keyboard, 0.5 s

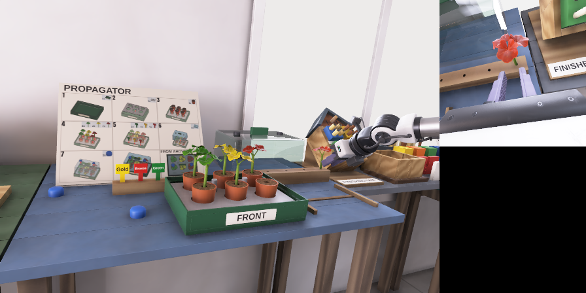R 376 225 920, -30 62 72, 93 1 38, 26. Base. Camera 301, 2 21 98, 100 -8 0

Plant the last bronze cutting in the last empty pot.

> d2 f2 w6
